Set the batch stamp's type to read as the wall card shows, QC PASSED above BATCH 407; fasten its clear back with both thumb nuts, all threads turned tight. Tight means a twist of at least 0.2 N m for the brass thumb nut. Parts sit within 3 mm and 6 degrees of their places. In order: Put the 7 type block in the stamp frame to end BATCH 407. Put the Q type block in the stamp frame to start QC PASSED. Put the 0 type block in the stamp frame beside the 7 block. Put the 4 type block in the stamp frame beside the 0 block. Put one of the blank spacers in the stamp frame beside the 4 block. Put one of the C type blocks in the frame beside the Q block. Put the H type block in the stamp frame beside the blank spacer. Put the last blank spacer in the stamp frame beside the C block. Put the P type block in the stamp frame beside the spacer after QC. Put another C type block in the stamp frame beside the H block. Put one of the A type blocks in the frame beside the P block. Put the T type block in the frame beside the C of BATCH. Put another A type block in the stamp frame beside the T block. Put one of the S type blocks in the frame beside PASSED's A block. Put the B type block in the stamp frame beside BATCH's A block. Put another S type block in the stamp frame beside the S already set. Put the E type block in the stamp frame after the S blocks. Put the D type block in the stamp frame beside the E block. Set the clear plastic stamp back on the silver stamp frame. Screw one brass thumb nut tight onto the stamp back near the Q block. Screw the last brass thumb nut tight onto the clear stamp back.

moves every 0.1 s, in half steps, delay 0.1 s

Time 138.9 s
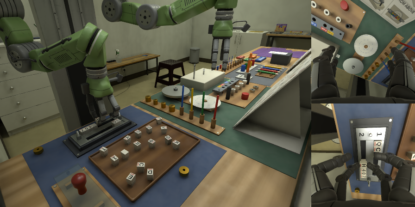C527 R453581381493599507572510431045t518469631i518531630m482516649r482484649e388534407 L562547422500600500474500403126t518574647i518426647m482426647r482574647e496506455

R498500502
hold
hold
R496500500502500500500
R494502498
R494504498502500500500
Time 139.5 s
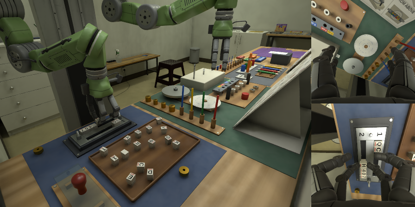C527 R452582381493599507572511431045t518469631i518531630m482516649r482484649e388534408 L562547422500600500474500403126t518574647i518426647m482426647r482574647e496506455

R494504498
R496504500
R498504500
R500502500498500498500
R500502500496500496500
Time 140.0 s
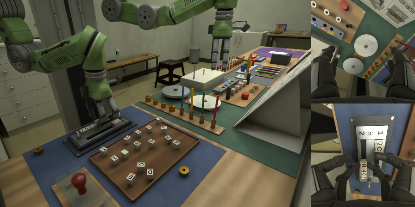C527 R452583381493599508572511431045t518469631i518531630m482516649r482485649e388534408 L562547422500600500474500403126t518574647i518426647m482426647r482574647e496506455

R496506502494500494500
R494508504492500492500
R494508504492500492500
R496504504492500494500
R498502504496500496500
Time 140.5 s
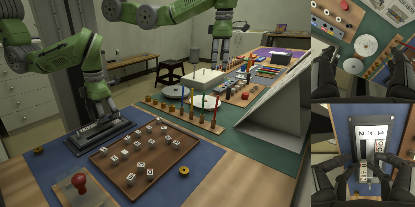C527 R452585381498600502572503431045t518469631i518531630m482516649r482484649e383535409 L562547422500600500474500403126t518574647i518426647m482426647r482574647e496506455

hold
hold
hold
Rm500505500r500495500
hold
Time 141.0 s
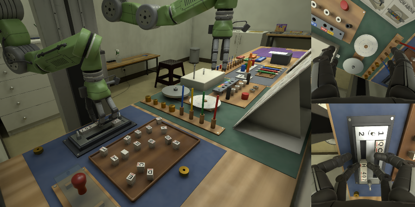C527 R452585382499600501572501431045t518469631i518531630m482516649r482484649e382536410 L562547422500600500474500403126t518574647i518426647m482426647r482574647e496506455

hold
Rm500503499r500497499
Rm500501499
Rm500501499
Rm500500499r500500499
Rr500500499
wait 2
R498488500
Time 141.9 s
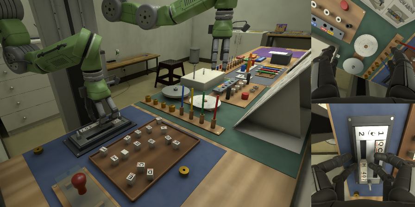C527 R452585382499600501572501431045t518469631i518531630m482521647r482479647e382536410 L562547422500600500474500403126t518574647i518426647m482426647r482574647e496506455

R498478500
R500466496
R506462490
R521470473500498500500
R538484453500496500500
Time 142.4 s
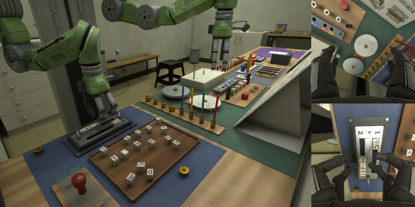C527 R452579380500600501572501431045t518469631i518531630m482521647r482479647e384534409 L562547422500600500474500403126t518574647i518426647m482426647r482574647e496506455

R554494430500496500500
R567498416498496500500
R575500408498496500500
R575504408498496498500
R567508414498496498500
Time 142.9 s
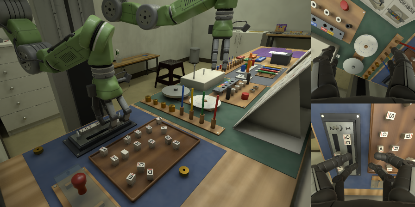C527 R467577363499600501574502433045t518469631i518531630m482521647r482479647e403533400 L562547422500600500474500403126t518574647i518426647m482426647r482574647e496506455

R556512428498496498500
R540514449
R521514471
R506512490
R500508498
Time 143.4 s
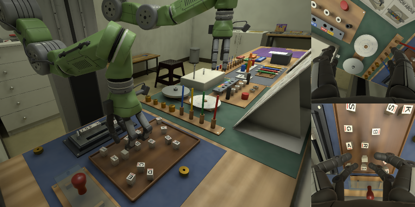C527 R480580347499600501576501435045t518469631i518531630m482521647r482479647e417531389 L562547422500600500474500403126t518574647i518426647m482426647r482574647e496506455

R498504502
hold
hold
hold
R500510500500498500500
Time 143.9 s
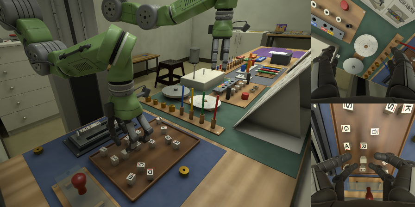C527 R480582346500600500576500435045t518469631i518531630m482521647r482479647e417531389 L562547422500600500474500403126t518574647i518426647m482426647r482574647e496506455

R500522502
R500526502
R498520502
R498512500
hold
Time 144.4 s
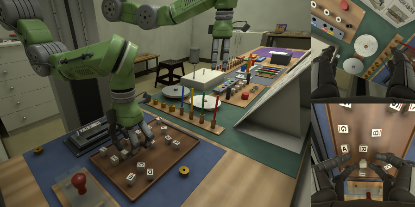C527 R481587346500600500577501436045t518469631i518531630m482521647r482479647e417532389 L562547422500600500474500403126t518574647i518426647m482426647r482574647e496506455

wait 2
Rm500496501r500504501
hold
Rm500496501r500504501
Rm500495500r500506500
Rm500494499r500506499
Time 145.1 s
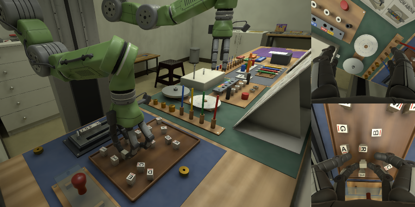C527 R481587346500600500577500436045t518469631i518531630m482518648r482482648e417532389 L562547422500600500474500403126t518574647i518426647m482426647r482574647e496506455

Rm500493499r500507499
Rr500508498
hold
Rm500493498
Rr500507498
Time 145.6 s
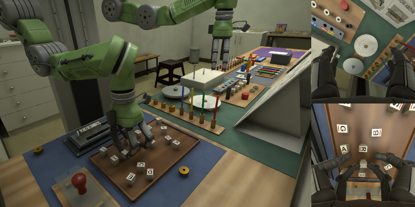C527 R481587346500600500577500436045t518469631i518531630m482516649r482485649e417532389 L562547422500600500474500403126t518574647i518426647m482426647r482574647e496506455

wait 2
R498488502
R496474502
R494460506
R489454516
R479464539502502502500
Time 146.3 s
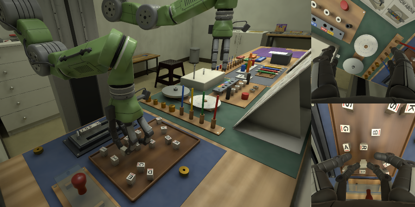C527 R480583347500600500577500436045t518469631i518531630m482516649r482485649e417532389 L562547422500600500474500403126t518574647i518426647m482426647r482574647e496506455

R466480565504504504500
R453492590506506506500
R444498604506508508500
R444500604508508508500
R451502590508506506500
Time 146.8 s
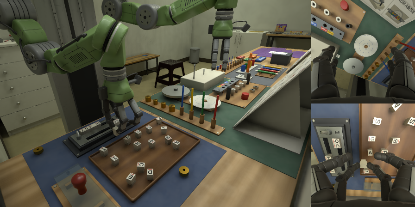C527 R471577364497600503574505433045t518469631i518531630m482516649r482485649e407533398 L562547422500600500474500403126t518574647i518426647m482426647r482574647e496506455

R464504565
R479506539504502504500
R489512518
R496518506
R498518500
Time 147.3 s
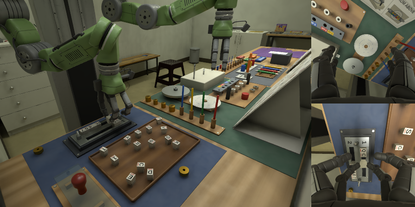C527 R463578379493600507572510431045t518469631i518531630m482516649r482485649e398534403 L562547422500600500474500403126t518574647i518426647m482426647r482574647e496506455

R498514500
hold
hold
hold
R500502504
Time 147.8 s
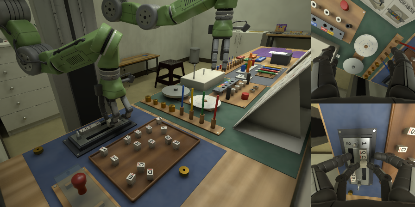C527 R463582379493599507572510431045t518469631i518531630m482516649r482485649e398535403 L562547422500600500474500403126t518574647i518426647m482426647r482574647e496506455

R502504506
R502504506
R500506504
R500504502
R500502500498500498500
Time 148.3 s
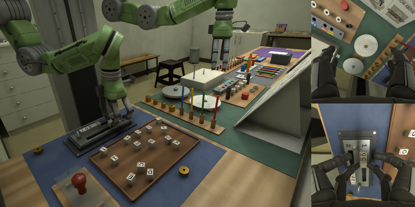C527 R464583380493599507572510431045t518469631i518531630m482516649r482485649e398536403 L562547422500600500474500403126t518574647i518426647m482426647r482574647e496506455

R500502500
R498504500496500496500
R496506502494500494500
R494508504492500490500
R496506504492500490500
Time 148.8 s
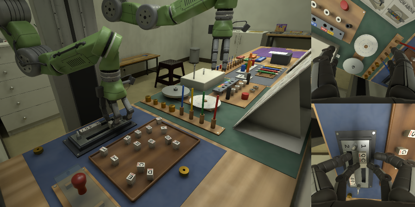C527 R464584380496600504572505431045t518469631i518531630m482516649r482485649e396537404 L562547422500600500474500403126t518574647i518426647m482426647r482574647e496506455

R496502504492500492500
hold
hold
hold
Rm500505500r500495500
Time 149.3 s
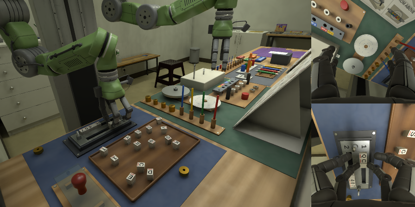C527 R464585380501600500572499431045t518469631i518531630m482516649r482485649e392538406 L562547422500600500474500403126t518574647i518426647m482426647r482574647e496506455

hold
Rm500505500r500495500
Rm500503499r500497499
Rm500501499
Rm500500499r500499499
R498500500m500500499r500500499
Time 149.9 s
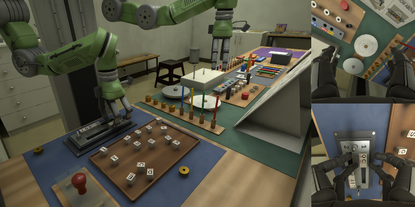C527 R464585380501600500572499431045t518469631i518531630m482521648r482479648e392538406 L562547422500600500474500403126t518574647i518426647m482426647r482574647e496506455

Rr500500499
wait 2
R498486500
R498474502
R506462504500494500500
R516462507500482500500
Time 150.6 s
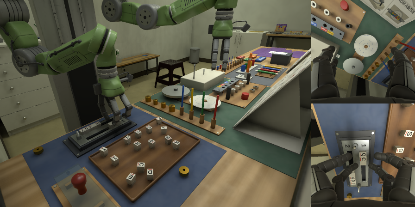C527 R464582380501600500572499431045t518469631i518531630m482521647r482479647e393537405 L562547422500600500474500403126t518574647i518426647m482426647r482574647e496506455

R544472513500456500500
R571486522500430502500
R597496527500406502500
R607500530500392500500e592474487 Le500502500
R607506526500392500500
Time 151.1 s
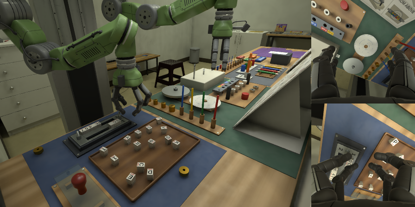C527 R481577385499600500598500480045t518469631i518531630m482521647r482479647e406534402 L562547422500600500474500403126t518574647i518426647m482426647r482574647e496506455

R597510521500402498500
R571516516502426498500
R544516509502452498500
R516514505500478498500
R502510500
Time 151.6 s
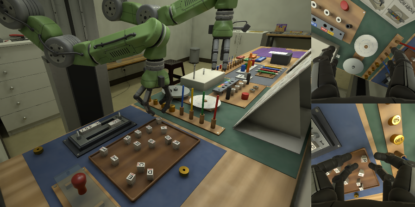C527 R500580389499600500589501545045t518469631i518531630m482521647r482479647e425528401 L562547422500600500474500403126t518574647i518426647m482426647r482574647e496506455

R496506500500500498500
hold
R498498500
hold
R498500500
R498510500
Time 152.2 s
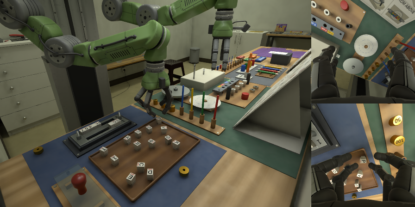C527 R500582389500600500589500546045t518469631i518531630m482521647r482479647e425529401 L562547422500600500474500403126t518574647i518426647m482426647r482574647e496506455

R496520500
R496524500
R496522500
R498514502
hold
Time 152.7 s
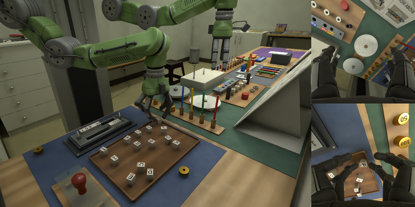C527 R500586389500600500589500546045t518469631i518531630m482521647r482479647e424530401 L562547422500600500474500403126t518574647i518426647m482426647r482574647e496506455

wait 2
Rm500496501r500504501
hold
Rm500496501r500504501
Rm500494500r500505500
Rm500494499r500506499
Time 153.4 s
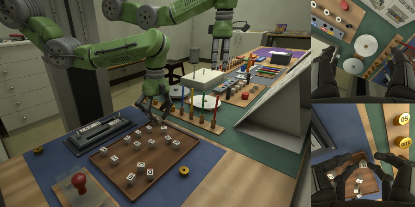C527 R500587389500600500589500546045t518469631i518531630m482518648r482483648e424530401 L562547422500600500474500403126t518574647i518426647m482426647r482574647e496506455

Rm500493499r500506499
Rm500492498r500507499
hold
Rm500493498
hold
Rr500507498
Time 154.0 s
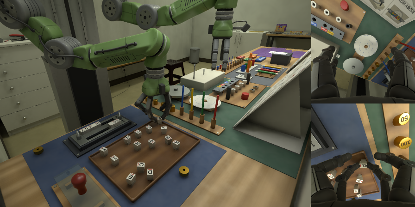C527 R500587389500600500589500546045t518469631i518531630m482515649r482484649e424530401 L562547422500600500474500403126t518574647i518426647m482426647r482574647e496506455

hold
R498496500
R498488500
R496476500
R492462498500504500500
R486456498500512500500
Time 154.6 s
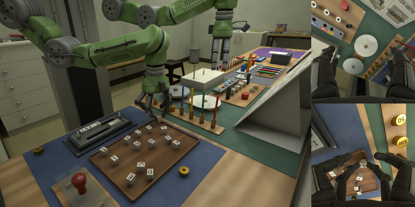C527 R500584389500600500589500546045t518469631i518531630m482515649r482484649e424530401 L562547422500600500474500403126t518574647i518426647m482426647r482574647e496506455

R466464491500530502500
R442478486500550504500
R419492477498572506500
R403498471500588508500
R395500466502596508500
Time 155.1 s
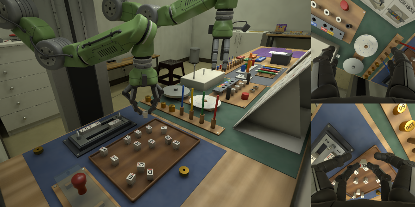C527 R487577386497600500600503506045t518469631i518531630m482515649r482484649e417530401 L562547422500600500474500403126t518574647i518426647m482426647r482574647e496506455

R395500464502596508500
R405502465502586508500
R417502469504574508500
R443504480502550506500
R468506489500528504500
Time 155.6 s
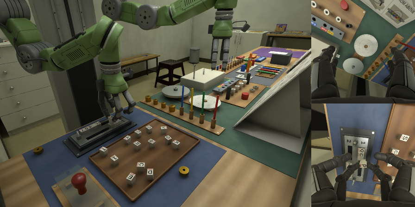C527 R464577377494600507577509437045t518469631i518531630m482515649r482484649e400534403 L562547422500600500474500403126t518574647i518426647m482426647r482574647e496506455

R486514496500512502500
R494518498
R498518500
R500512500
R498506502
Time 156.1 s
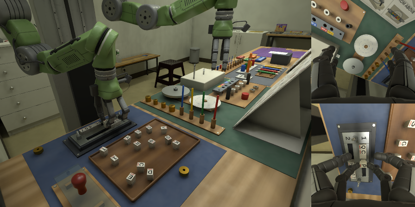C527 R461581376493600507571510431045t518469631i518531630m482515649r482484649e397535403 L562547422500600500474500403126t518574647i518426647m482426647r482574647e496506455

R498502502
hold
hold
R500500502500498502500
R502502504502498502500
R502504504502498502500
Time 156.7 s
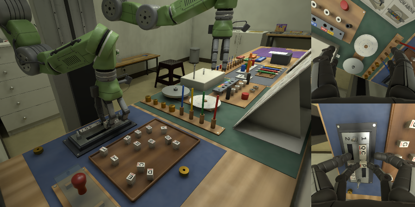C527 R461582377492599507572510431045t518469631i518531630m482515649r482484649e397535403 L562547422500600500474500403126t518574647i518426647m482426647r482574647e496506455

R500504504
R500504502
hold
R498502500498500498500
R498504500496500496500
